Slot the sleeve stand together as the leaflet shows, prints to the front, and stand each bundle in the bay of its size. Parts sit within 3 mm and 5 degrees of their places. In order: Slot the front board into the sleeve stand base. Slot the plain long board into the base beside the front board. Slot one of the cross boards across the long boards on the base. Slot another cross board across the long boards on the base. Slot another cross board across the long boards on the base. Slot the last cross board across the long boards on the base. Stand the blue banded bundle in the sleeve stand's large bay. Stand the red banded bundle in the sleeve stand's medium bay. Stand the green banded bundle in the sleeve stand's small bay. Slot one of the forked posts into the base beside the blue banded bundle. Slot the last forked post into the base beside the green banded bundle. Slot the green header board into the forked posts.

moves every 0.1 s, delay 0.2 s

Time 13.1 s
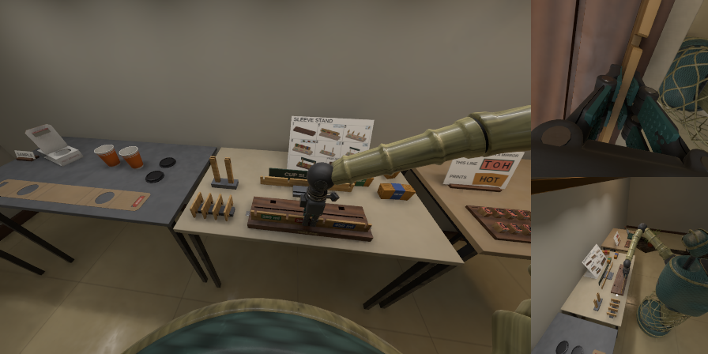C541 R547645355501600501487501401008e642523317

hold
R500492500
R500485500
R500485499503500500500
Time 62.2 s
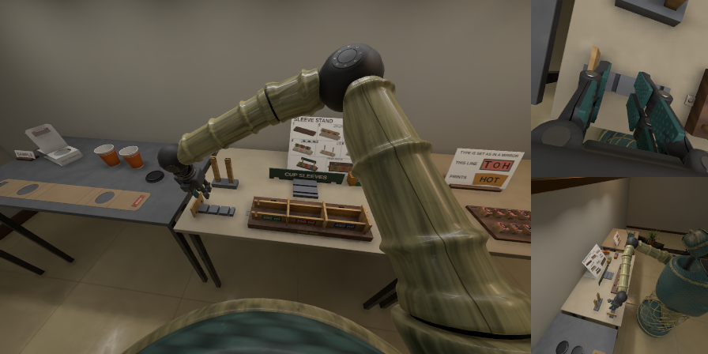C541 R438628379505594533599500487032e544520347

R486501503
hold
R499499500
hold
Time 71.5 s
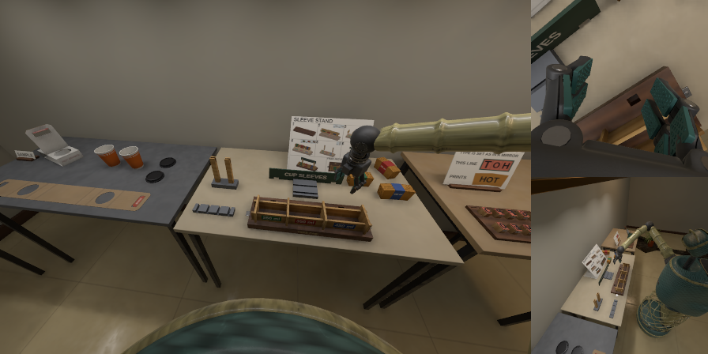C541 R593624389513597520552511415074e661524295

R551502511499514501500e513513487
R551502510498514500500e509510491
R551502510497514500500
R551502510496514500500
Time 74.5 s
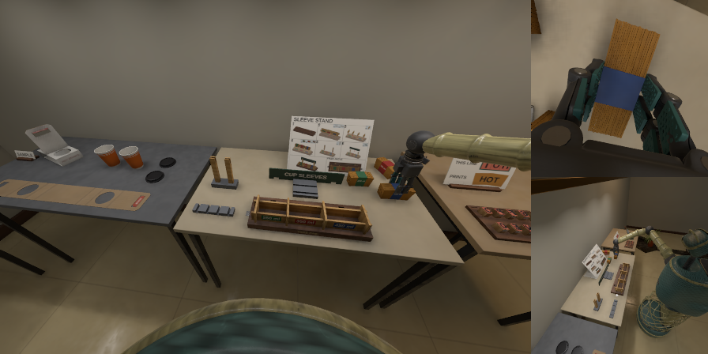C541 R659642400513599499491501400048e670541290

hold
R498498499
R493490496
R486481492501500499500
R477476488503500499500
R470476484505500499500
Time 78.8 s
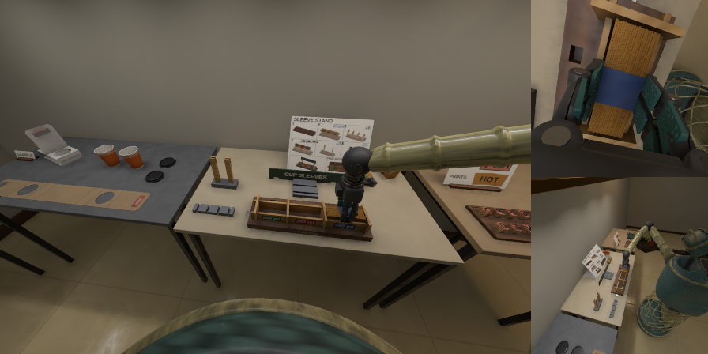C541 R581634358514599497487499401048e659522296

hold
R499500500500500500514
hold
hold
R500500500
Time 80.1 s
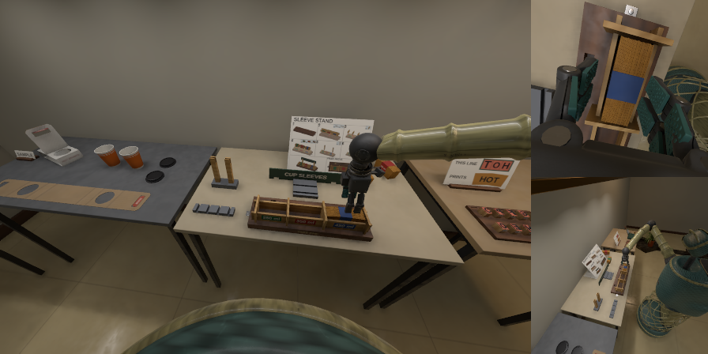C541 R585623362513599499481502402064e662519290

R533502534512512502500
R533503534513512502500
R535504534513513502500
R537503535512514501500
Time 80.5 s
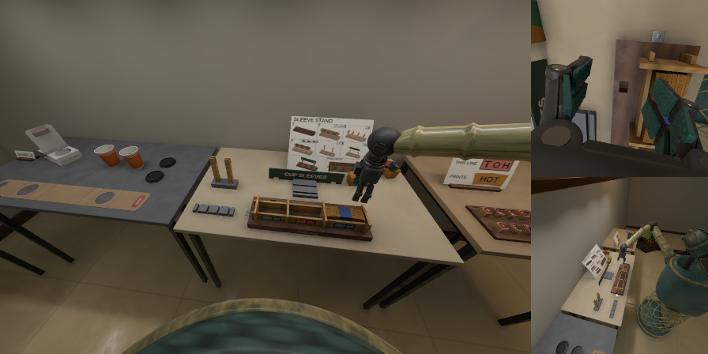C541 R599623376508599511463513408074e667524284

R537503536509514501500
R536504537506514502500e502510505
R537504536504515503500e500510509
R538504536503515503500e498509512
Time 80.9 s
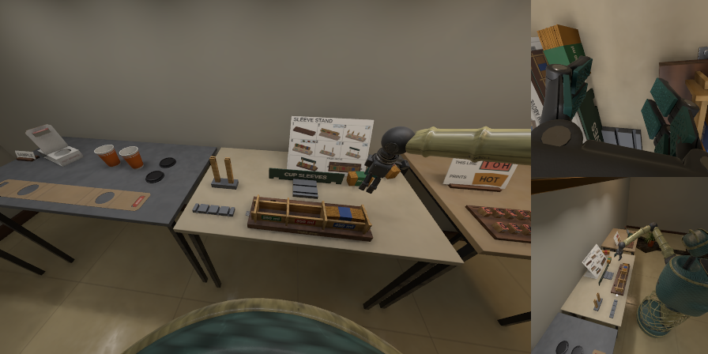C541 R615625391509596525445526420074e670529281

R537504536502514503500e495507516
R536504536502514504500
R536503536501514505500
R537504536499514506500
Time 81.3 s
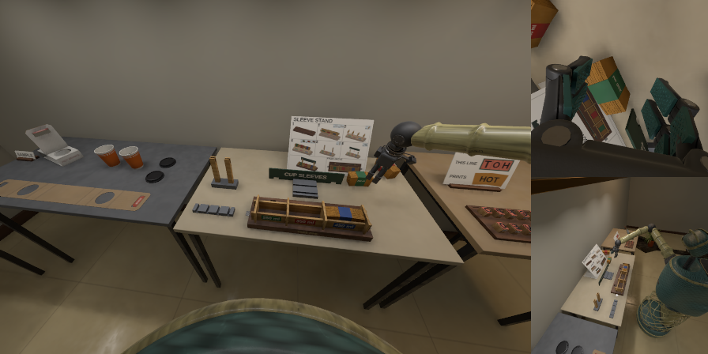C541 R632627407510596526428525435074e669533287

R537504537497514507500
R536504536496514508500
R536504536497514508500
R536504535498513508500
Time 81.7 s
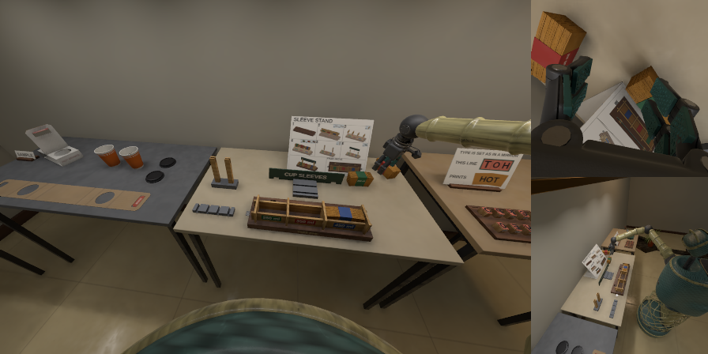C541 R648628423506597522414516452074e665537297

R533504534499512507500
R529504530500511505500
R522503523501509502500
R515501516501507501500
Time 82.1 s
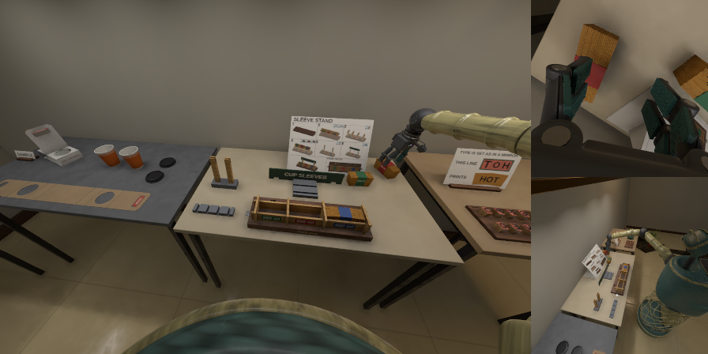C541 R664630438497598517405502469074e658546311

R508500509501504500500
R502500504
hold
hold
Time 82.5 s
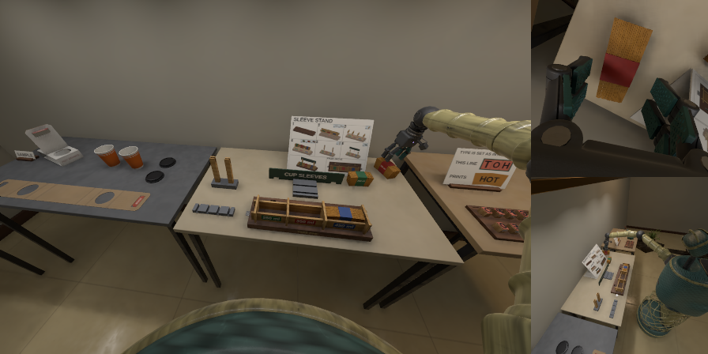C541 R672631445495598518402499480074e653552318

hold
R500507499
R500516499
R500520499
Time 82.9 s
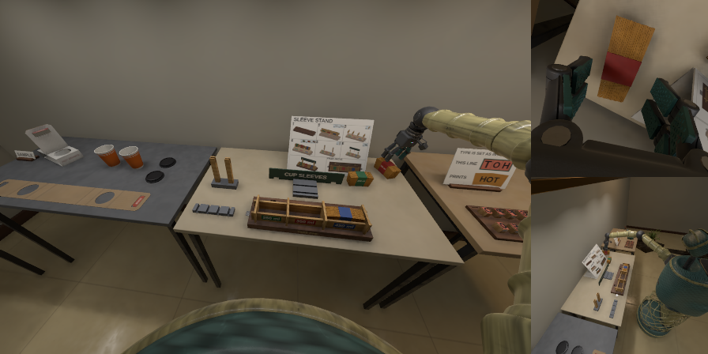C541 R672631446496598519402500480074e653552318

R500518499
R500513499
R499508500500500500471
R499504500
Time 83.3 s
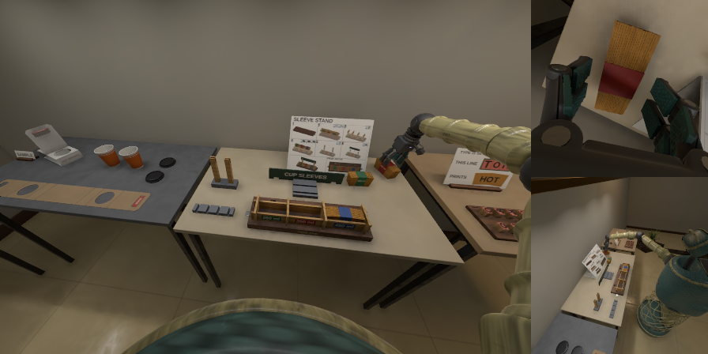C541 R672639445496598519402500480074e654555319

hold
R499500499
hold
R499500500500500500495
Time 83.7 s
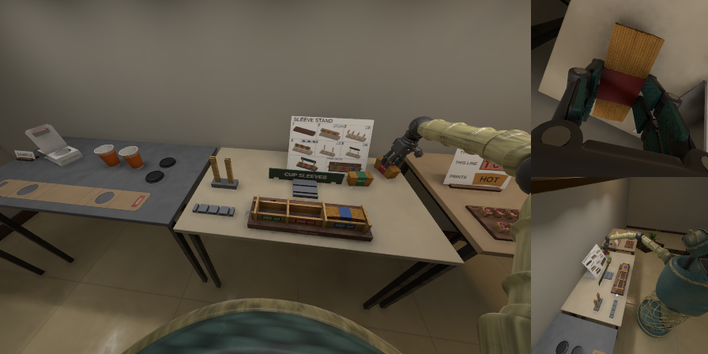C541 R672641445496598519402500480048e654557319

hold
R499498500
R499489500
R499479500
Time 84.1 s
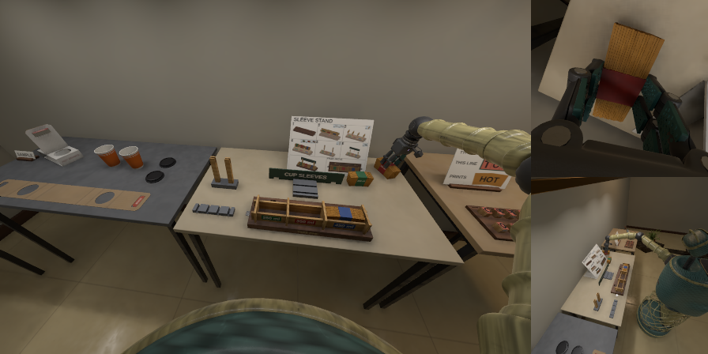C541 R672641445496598519402500480048e654557319

R499472499
R499471499
R500472500
R500472500
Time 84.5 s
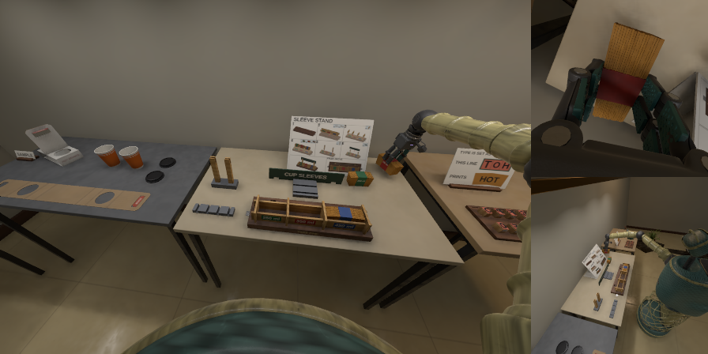C541 R672632445496598519402500480048e654553318

R499472500
R499473500
R499472500
R499473499
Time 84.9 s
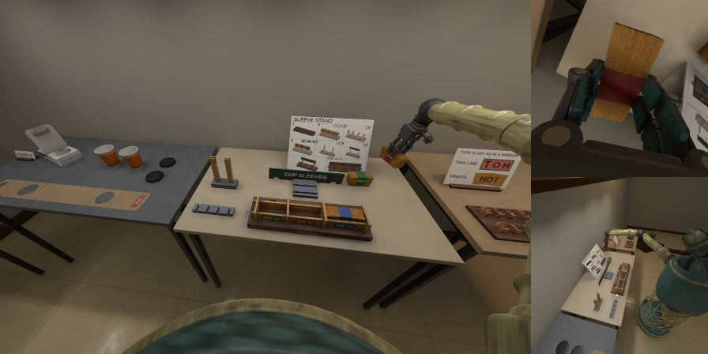C541 R672621445496598519402500480048e654548317

R500472500
R499473500
R499473500
R497473499500499500500
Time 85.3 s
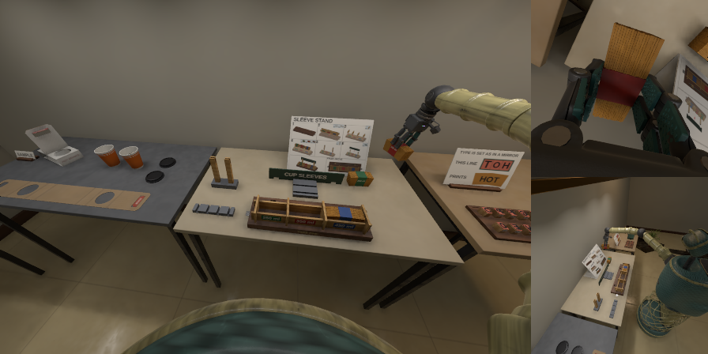C541 R672609445496598519402500480048e653544316

R489478493500497500500
R478484486500494499500
R470490480501492498500
R463496476502491498500
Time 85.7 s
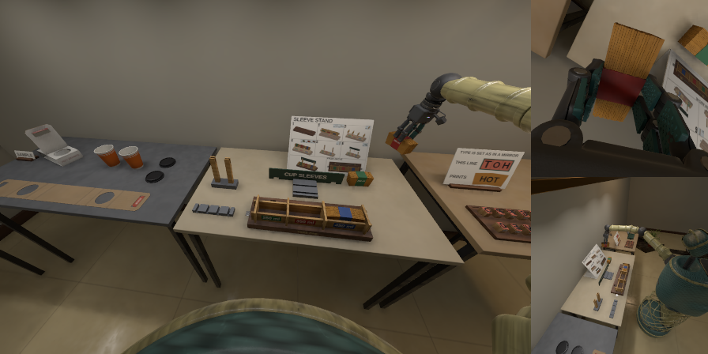C541 R669600443496598519403500477048e652539315

R459501473502489498500e516486471
R456503472501488498500
R454504471501488497500
R454504471502489496500
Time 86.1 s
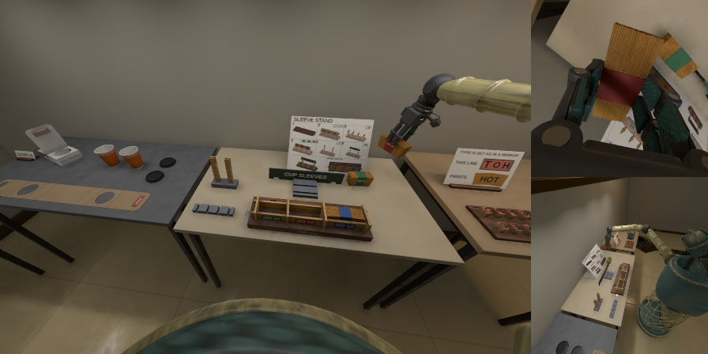C541 R653599433497598521407505462048e659532302

R454504470502489497500
R454505470501488497500
R454505471500487498500
R454505471499487499500
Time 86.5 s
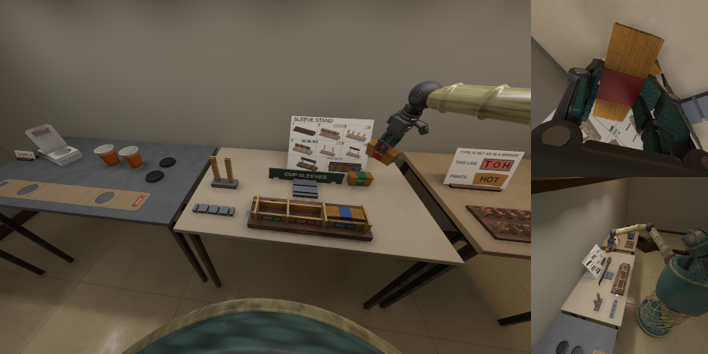C541 R634601420499597524416512448048e664528292

R454505470498488499500
R454505471498488499500
R454505471498487500500
R454506471499487500500
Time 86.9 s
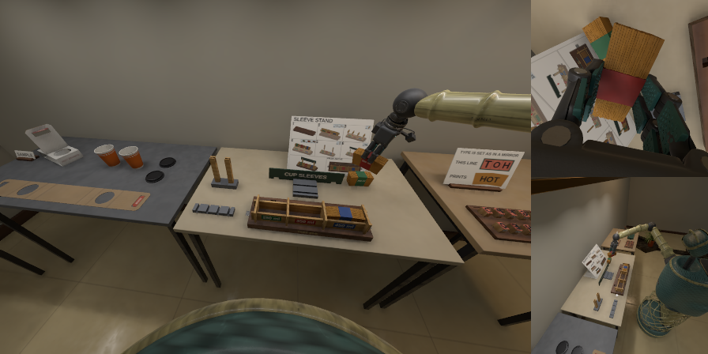C541 R614603407498597522427514433048e666526288

R455505471499487500500
R455505471498487500500
R454505471498487501500
R454505471497487502500
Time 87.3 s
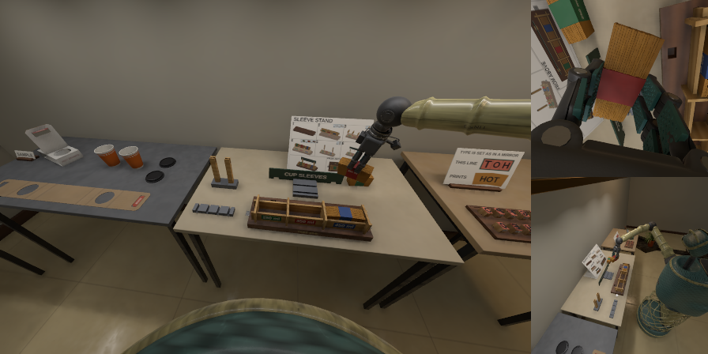C541 R595606395494598520442513420048e666525287

R454505471496487502500
R454506471496487503500
R454506471496486503500
R454506471495486503500
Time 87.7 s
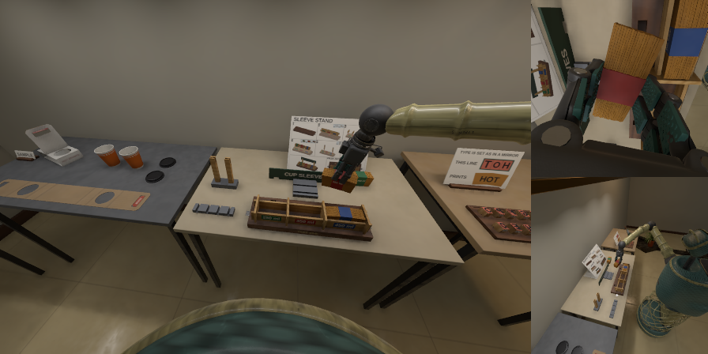C541 R575609382489598515458509410048e663522290

R456507472496487503500
R458509474497488502500
R464513477497490502500
R470516482498492501500
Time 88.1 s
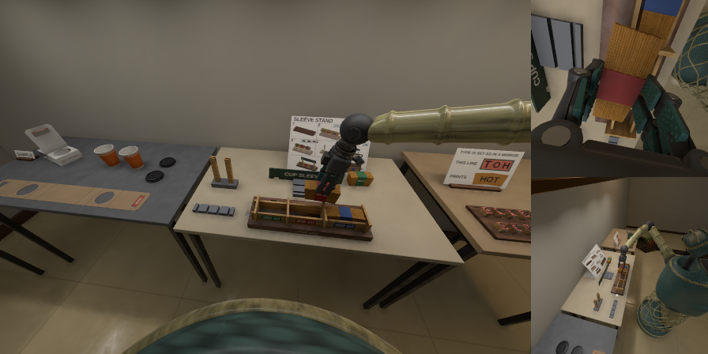C541 R556612369484598507477503403048e659521296

R483517490499495501500
R493515496
R499509499
hold
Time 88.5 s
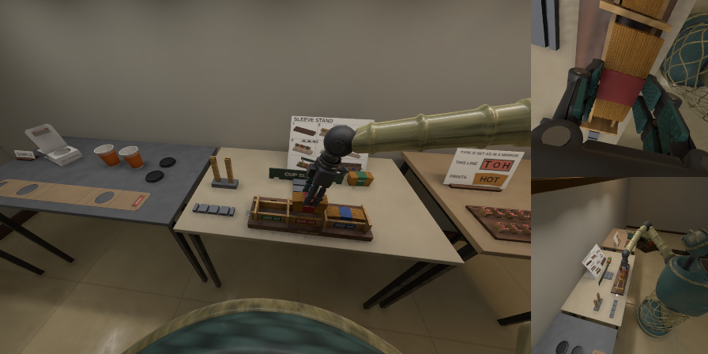C541 R546619363482598503487500401048e653521303

hold
hold
R498501501
R497502502499501499500
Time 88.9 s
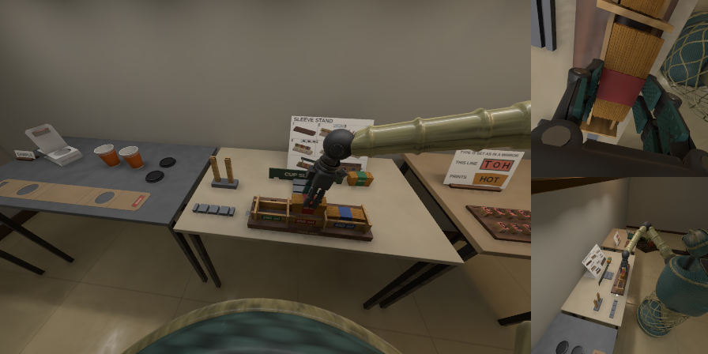C541 R545620363482598503487500401048e653522304

R498505502
R499508501
R500512500
R500516500
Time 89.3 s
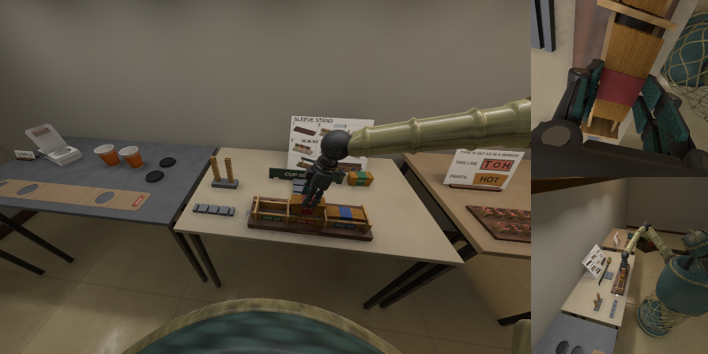C541 R545622363483599502486499401048e652521306

R500518500
R499517500e500510507
R499514499
R500511500
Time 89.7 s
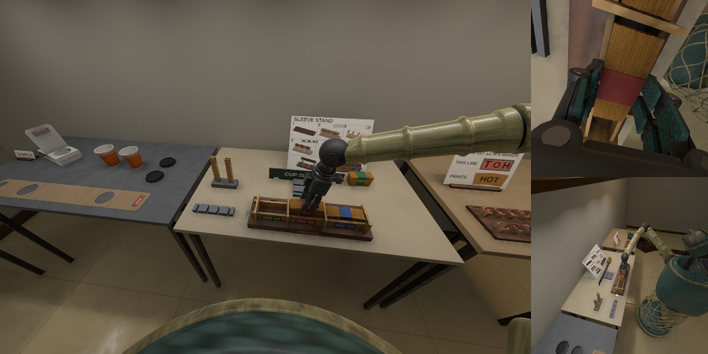C541 R545629363483598502486499401048e651524308

R500507500
R500505500
hold
hold
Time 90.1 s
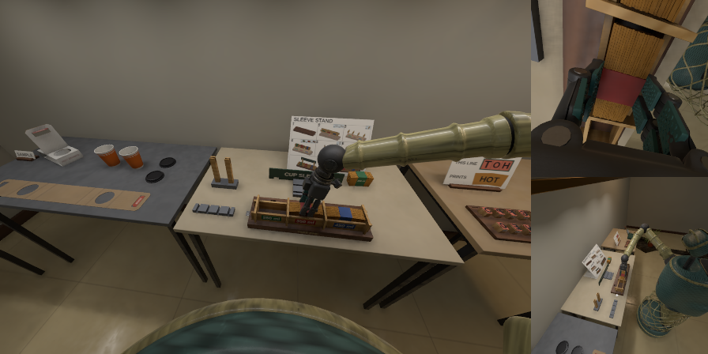C541 R545634363483598502486499401048e651527310

hold
R499500500499500500514
hold
hold
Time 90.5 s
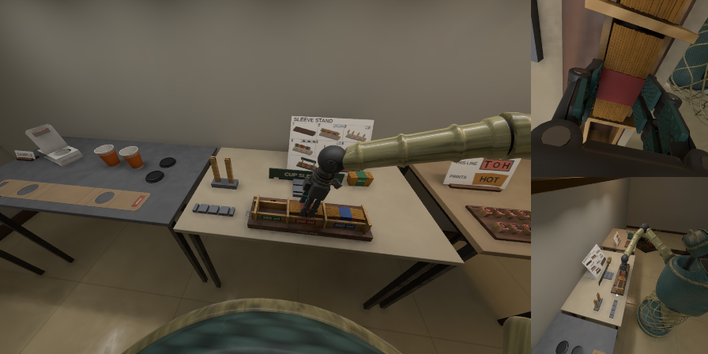C541 R545634363482598502486499401048e651527310

hold
R500494499
R500482499
R503475502501500499500
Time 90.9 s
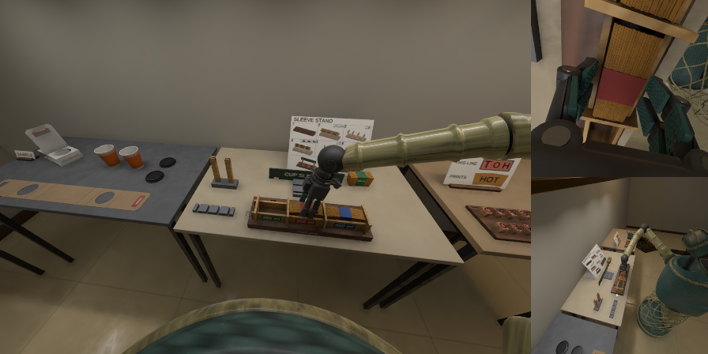C541 R545634363482598501486498401062e651528310

R509475507
R518481514501499497512
R528490521503500495500
R534496526506500494500
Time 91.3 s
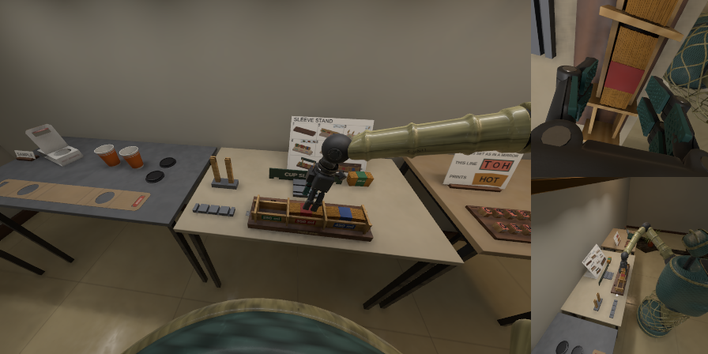C541 R548624365484599502486500401062e653524307

R538500529509500493500
R540502530511501492500
R541503531512501492500
R540503531511500492500
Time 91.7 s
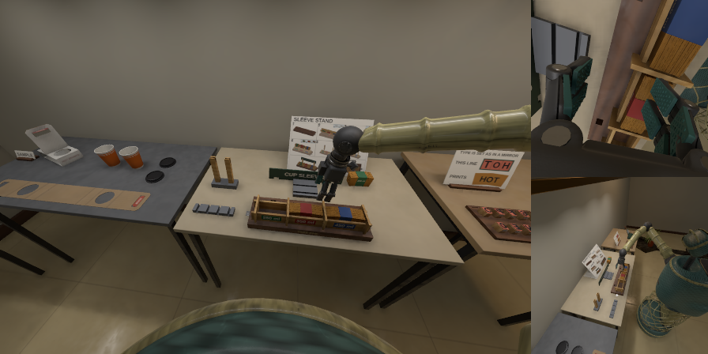C541 R563623377492599512487511401074e656523302

R541503532508499494500
R541503532506499495500
R541503531505499495500
R541503531504499496500
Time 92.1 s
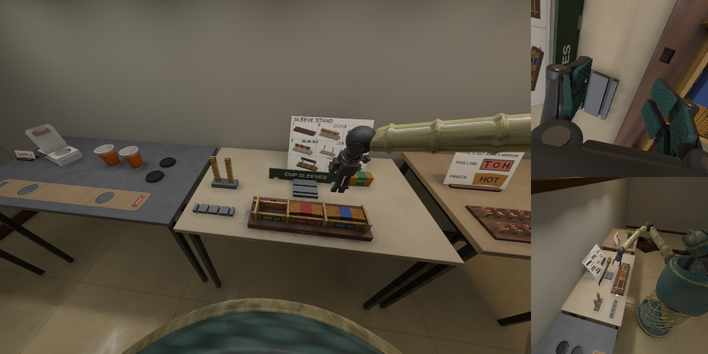C541 R581624391501597525489525404074e660524297

R540503530502499497500
R540504530497499497500
R539504529490499499500e495510515
R537504528485499500500e490511522
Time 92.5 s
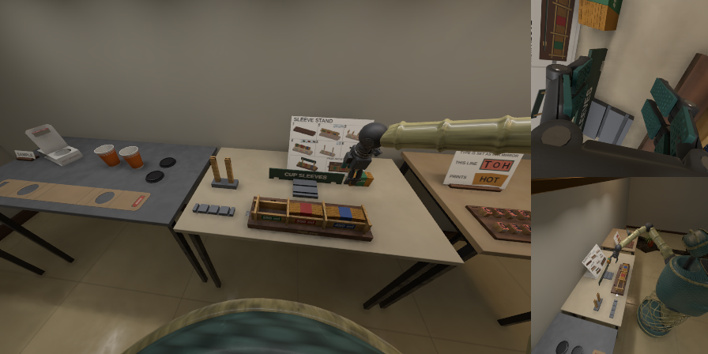C541 R599625404506596528492529405074e662528296

R537504527484500499500e485510527
R534505525487500498500
R530506523491500498500
R523508517495500498500
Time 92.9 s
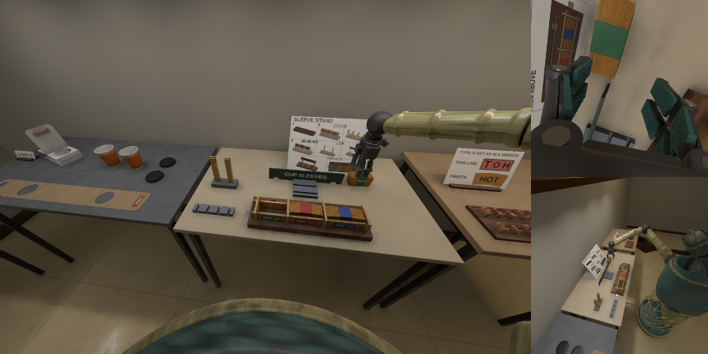C541 R616627416506600507493507401074e658532305

R514509510498500498500
R507507505
hold
hold
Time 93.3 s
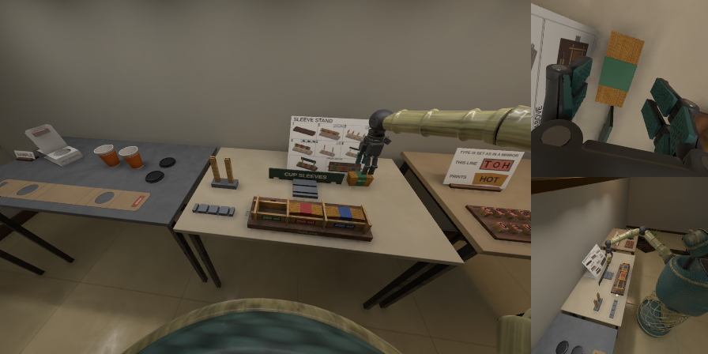C541 R625631422508600499493500400074e653536313

hold
hold
hold
R500508500500499500500
R501517500501499500500
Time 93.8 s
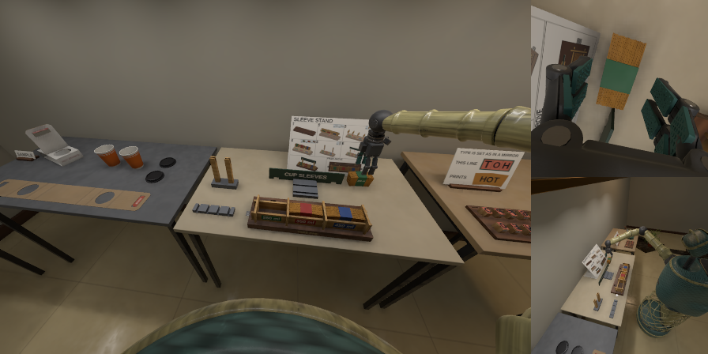C541 R625631423508600500493500400074e653537313

R501521500
R500518500
R499513500
R499509500500500500471
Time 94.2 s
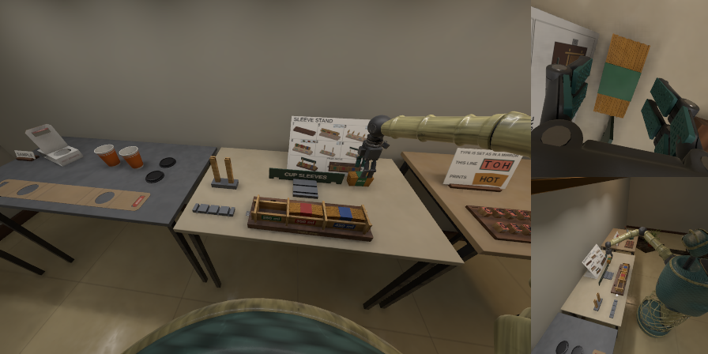C541 R625637423508600501494501400074e653539314

R500505500
hold
R499500500
hold
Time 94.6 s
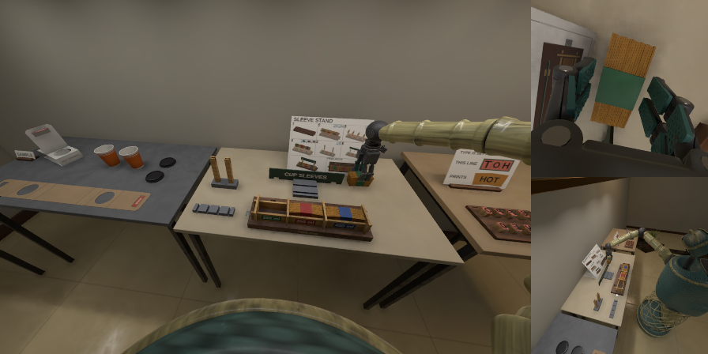C541 R626642423508600501494501400066e653541315

hold
R499499500500500500496
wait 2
R500489499
R500479499
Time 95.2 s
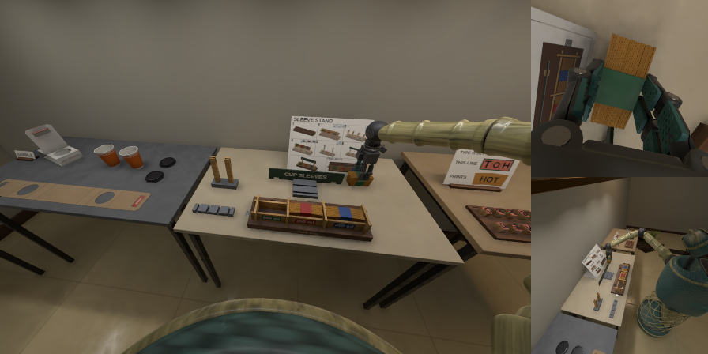C541 R625642423508600501494501400048e653541315

R499473500
R499473500
R500473500
R499474499
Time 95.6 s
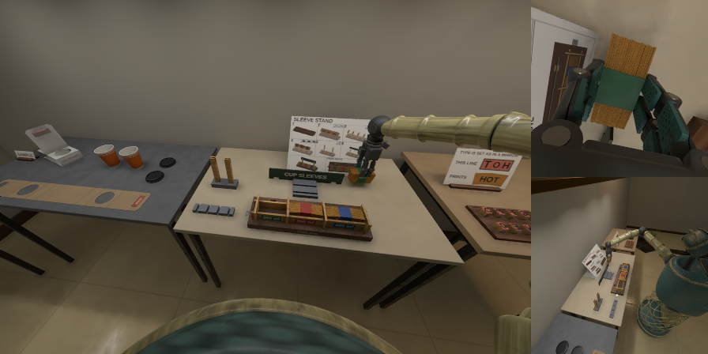C541 R625636423508600501494501400048e653538313

R496475497
R490476496
R480481491502500499500
R469486486504500499500
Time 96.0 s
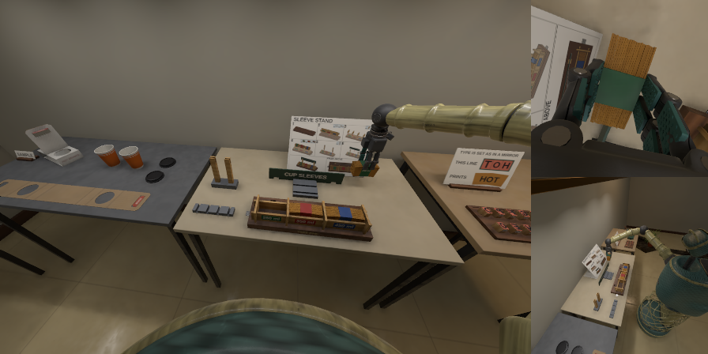C541 R625625423508600501494501400048e653534311

R462491481506500500500
R458493480507500501500
R455495479509500501500
R453496478510500501500
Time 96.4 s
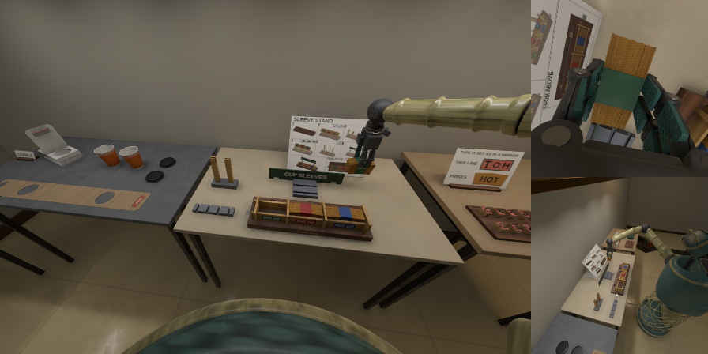C541 R613617417509599507494507400048e654528307

R452496477509500502500
R453496477507500503500
R453496477504500503500
R452497476501500503500
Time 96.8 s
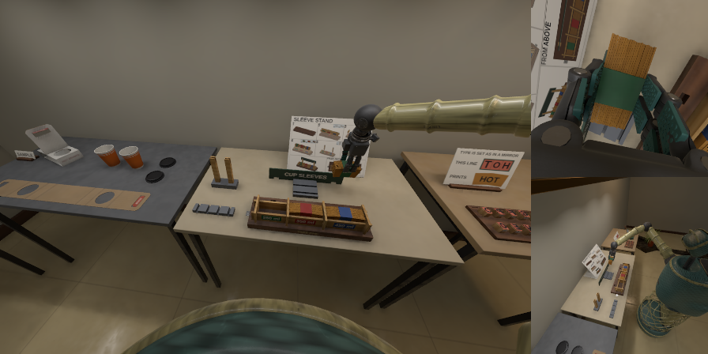C541 R593616407508598521494521402048e655523302

R452497477500500502500
R452496477499500502500
R452496477499501503500
R454497477499501503500
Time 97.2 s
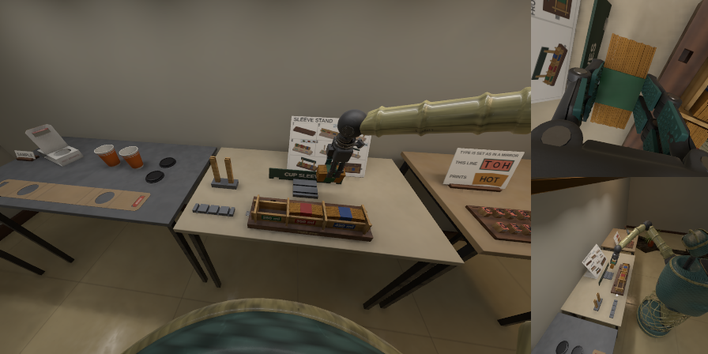C541 R575615398505597525493525403048e651518304

R453497477497500502500
R453496477495501501500
R453497477493501499500
R452497476491501498500
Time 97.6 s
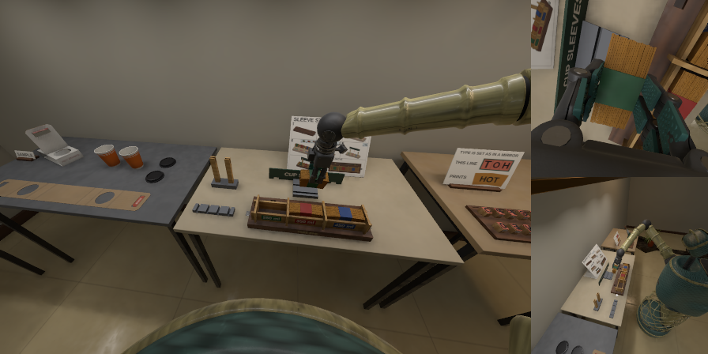C541 R552613387502597523491523403048e642512310

R453498476489502497500
R454498477489502497500
R456500478491501497500
R459503480493501497500
